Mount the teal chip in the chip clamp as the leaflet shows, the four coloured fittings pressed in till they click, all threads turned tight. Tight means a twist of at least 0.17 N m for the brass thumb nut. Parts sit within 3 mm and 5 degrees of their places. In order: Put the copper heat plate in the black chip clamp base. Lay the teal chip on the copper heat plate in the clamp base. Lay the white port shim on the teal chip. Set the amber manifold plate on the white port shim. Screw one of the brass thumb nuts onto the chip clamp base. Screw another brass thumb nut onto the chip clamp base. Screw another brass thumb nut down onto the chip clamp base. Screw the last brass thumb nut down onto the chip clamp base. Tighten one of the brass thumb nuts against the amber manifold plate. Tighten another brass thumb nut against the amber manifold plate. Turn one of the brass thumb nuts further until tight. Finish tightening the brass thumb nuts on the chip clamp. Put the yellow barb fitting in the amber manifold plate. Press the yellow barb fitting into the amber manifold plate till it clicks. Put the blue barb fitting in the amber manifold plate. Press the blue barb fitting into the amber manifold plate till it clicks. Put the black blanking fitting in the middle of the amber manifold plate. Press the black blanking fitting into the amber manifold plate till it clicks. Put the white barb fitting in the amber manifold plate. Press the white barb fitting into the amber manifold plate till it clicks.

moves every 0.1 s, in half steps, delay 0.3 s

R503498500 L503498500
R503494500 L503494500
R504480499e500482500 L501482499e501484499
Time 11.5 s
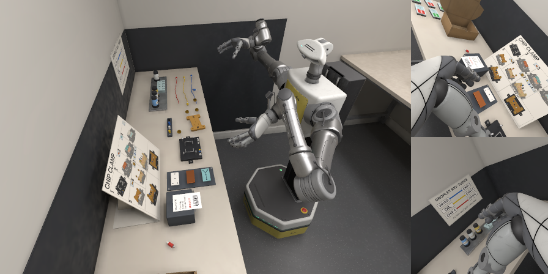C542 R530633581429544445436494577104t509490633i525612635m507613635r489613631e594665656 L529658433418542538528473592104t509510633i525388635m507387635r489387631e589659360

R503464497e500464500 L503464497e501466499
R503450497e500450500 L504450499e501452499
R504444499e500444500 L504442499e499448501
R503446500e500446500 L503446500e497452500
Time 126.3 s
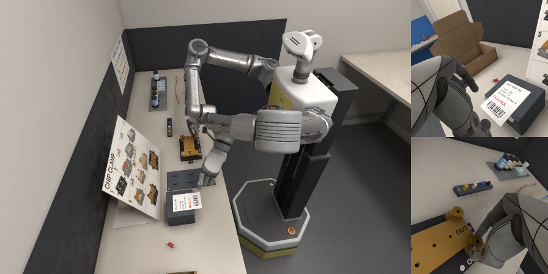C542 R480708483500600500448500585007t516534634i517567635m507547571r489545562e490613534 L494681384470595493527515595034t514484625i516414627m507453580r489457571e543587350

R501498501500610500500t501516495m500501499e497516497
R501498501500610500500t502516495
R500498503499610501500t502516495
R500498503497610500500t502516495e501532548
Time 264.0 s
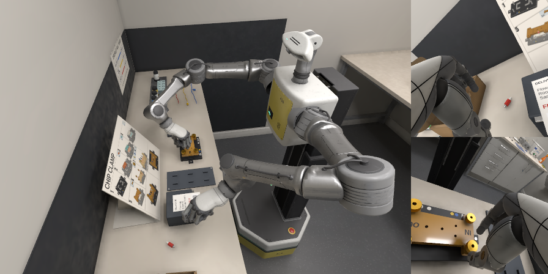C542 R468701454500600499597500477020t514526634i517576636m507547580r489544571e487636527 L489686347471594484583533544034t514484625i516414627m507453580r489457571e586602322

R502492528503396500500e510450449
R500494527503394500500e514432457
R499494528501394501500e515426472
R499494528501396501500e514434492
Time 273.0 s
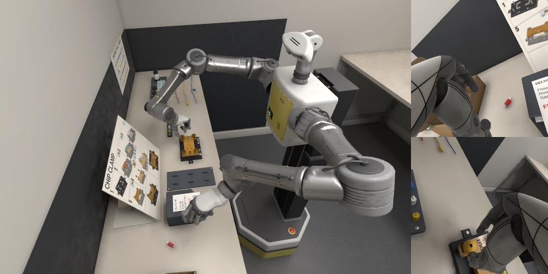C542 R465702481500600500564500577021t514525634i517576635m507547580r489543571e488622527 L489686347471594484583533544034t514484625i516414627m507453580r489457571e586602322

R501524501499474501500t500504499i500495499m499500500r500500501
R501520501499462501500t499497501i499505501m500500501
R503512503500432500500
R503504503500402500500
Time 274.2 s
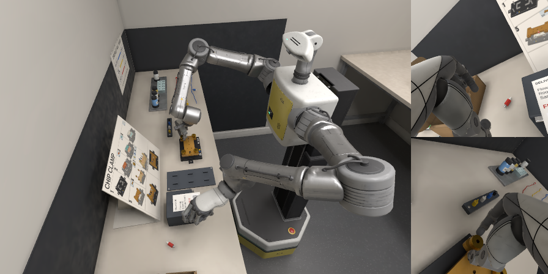C542 R464708481500600500448500585016t515528634i516574635m507547580r489543571e491610531 L489686347471594484583533544034t514484625i516414627m507453580r489457571e586602322

R501496501499458501500
hold
R500500503
hold
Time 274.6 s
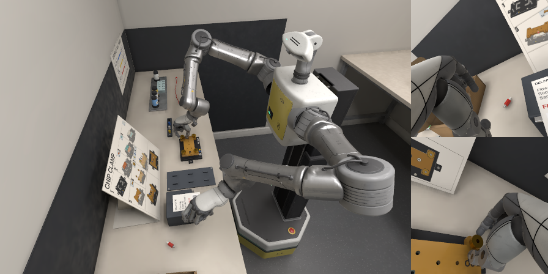C542 R465708481500600500403500523016t515528634i516574635m507547580r489543571e494604543 L489686347471594484583533544034t514484625i516414627m507453580r489457571e586602322

Rt500501500i500499500
Rt501505500i500496500
hold
Ri500496500
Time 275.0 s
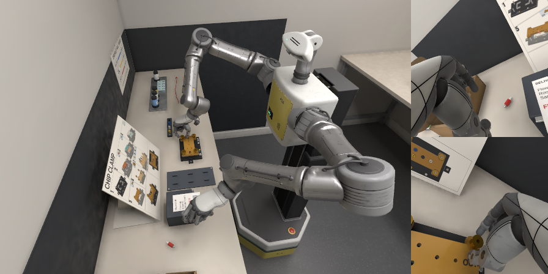C542 R464708481500600500401500516016t515528634i516574635m507547580r489543571e495603544 L489686347471594484583533544034t514484625i516414627m507453580r489457571e586602322

Rt501503500i500496500
Rt500503500i500496500
Rt500508498i501491498
Rt503531487i505470486m500500498r500500497
Rt507548472i510454471m500500496
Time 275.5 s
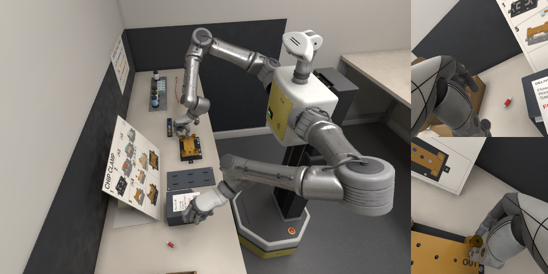C542 R464708481500600500401500517009t516533634i517569636m507547580r489543571e495603545 L489686347471594484583533544034t514484625i516414627m507453580r489457571e586602322

Rt508553466i511450464r500500497
Rt509553466i510449464m500500497r500500497
R499496501500510500500t508551467m500500497r500500497
R497496503500522500500t507549468i512447464m500500497r500500497
R496496504500536500500t507549468m500500497r500501497
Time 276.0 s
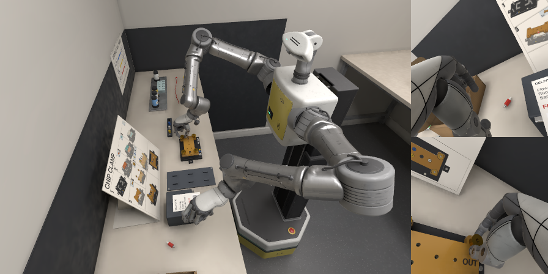C542 R465709481500600500401500517005t516536633i517568635m507547576r489543568e495604544 L489686347471594484583533544034t514484625i516414627m507453580r489457571e586602322

R497496503500548500500t507549468m500500497r500501497
R497496503499556501500t508549467m500500497r500501497
R497496503500556503500t507550467m500500497r500501497
R497496503501538501500t507550467m500501497
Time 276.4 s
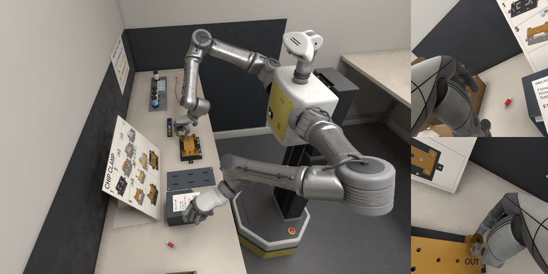C542 R465709481500600500405500530004t517538633i517569634m507547573r489544565e494605542 L489686347471594484583533544034t514484625i516414627m507453580r489457571e586602322

Rt508550467r500501499
Rt507550467r500502499
Rt508550467
R497496503500504500500t508550467
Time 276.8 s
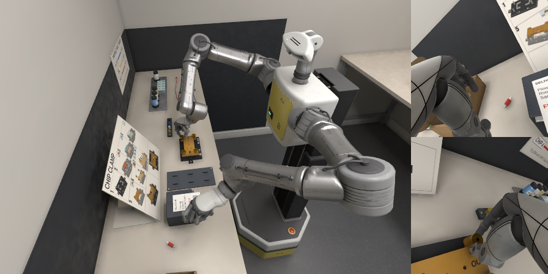C542 R465709481500600500420500560005t516537633i518569634m507548569r489545561e492607535 L489686347471594484583533544034t514484625i516414627m507453580r489457571e586602322

R497496503500512500500t508550467
R497498503499524501500t508550467
R497498503499538501500t508550467
R497496503500552500500t508550467
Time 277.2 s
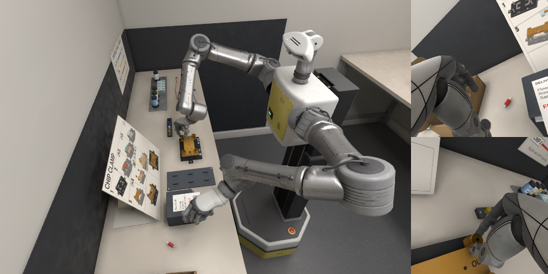C542 R465709481500600500421500561005t516537633i518568634m507548568r489547560e492608535 L489686347470594484583533544034t514484625i516414627m507453580r489457571e586602322

R496496504500558500500t508550467
R497496503501556501500t508550467
R498496504501538501500t508550467
Rt508550467
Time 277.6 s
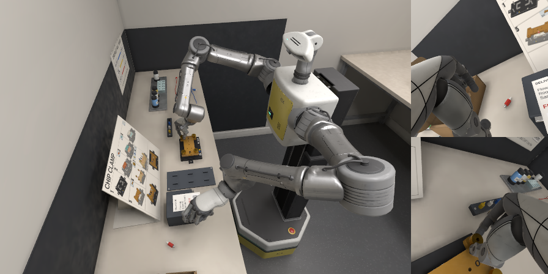C542 R465709481500600499437501577005t516537633i518569634m507548568r489547560e491610531 L489686347470594484583533544034t514484625i516414627m507453580r489457571e586602322

Rt508549467
Rt508550467
R498496507500504500500t508550467
R497496506500512500500t508549467
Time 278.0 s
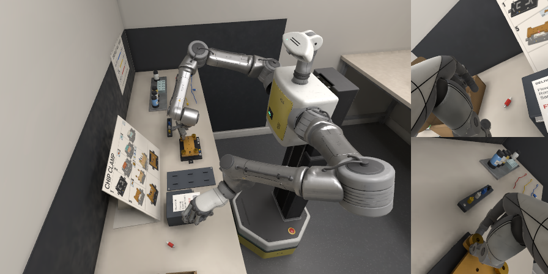C542 R465709480500600500458500591005t517538633i518569634m507548568r489547560e490613528 L489686347471594484583533544034t514484625i516414627m507453580r489457571e586602322

R497496506500522500500t508550467
R498496507500530500500t508550467
R498496507500534500500t508550467
R498496507500524500500t508550467
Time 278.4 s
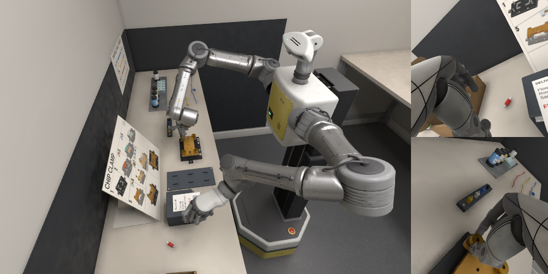C542 R465709480500600500462500593005t517538633i518569634m507548568r489547560e490613528 L489686347471594484583533544034t514484625i516414627m507453580r489457571e586602322

Rt508550467
Rt508550467
Rt508550467
R500498506501506501500t508550467
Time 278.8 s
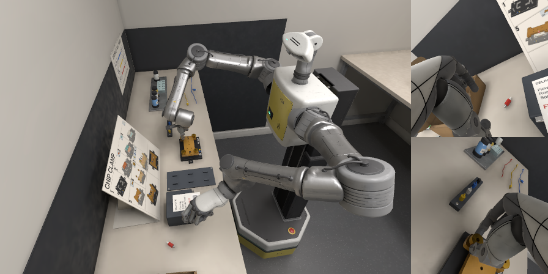C542 R465709480501600500478500598005t516537633i518569634m507548568r489547560e489616527 L489686347471594484583533544034t514484625i516414627m507453580r489457571e586602322

R500498506501514501500t508550467
R498496507500522500500t508550467
R498496507500530500500t508549467
R498496507500532500500t508550467
R498496507500524500500t508550467
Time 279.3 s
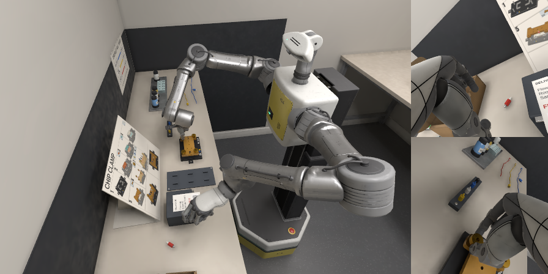C542 R465709480500600500481500598005t517538633i518569634m507548568r489547560e489616526 L489686347471594484583533544034t514484625i516414627m507453580r489457571e586602322

Rt508550467
Rt508550467
Rt508550467
R501496507500504503500t508550467
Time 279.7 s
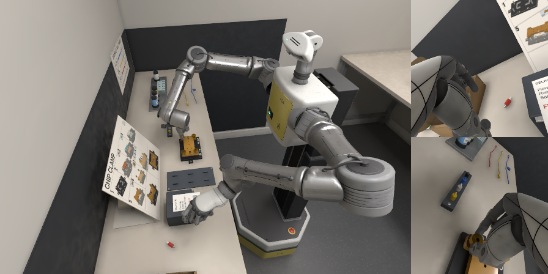C542 R465709480501600500498500600005t516537633i518569634m507548568r489547560e488619525 L489686347471594484583533544034t514484625i516414627m507453580r489457571e586602322

R501496507500512503500t508550467e500498494
R500496506500522500500t508550467
R500496506500532500500t508550467
R500496506500534500500t508550467
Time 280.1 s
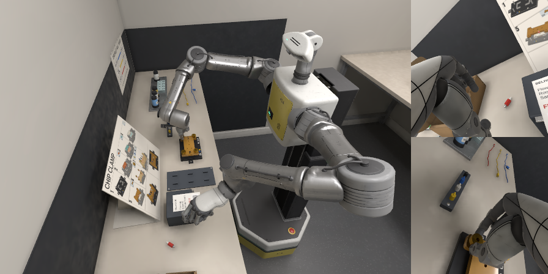C542 R465709480500600500500500600005t517537633i518569634m507548568r489547560e488619525 L489686347471594484583533544034t514484625i516414627m507453580r489457571e586602322

R501496507500524500500t508550467
Rt508550467
Rt508550467i511447465
Rt508550467
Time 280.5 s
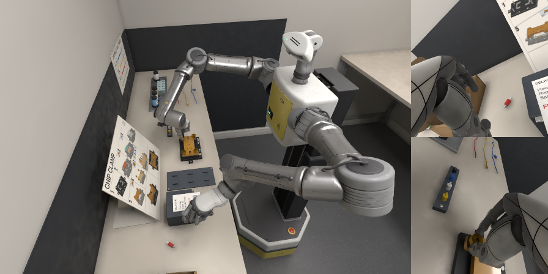C542 R465709480500600500518500598005t517538633i518569634m507548568r489547560e488620525 L489686347471594484583533544034t514484625i516414627m507453580r489457571e586602322

R501496507500504500500t508550467
R501496507500512500500t508550467
R501496507500522500500t508550467
R501496507500532500500t508550467
R501496507500534500500t508550467
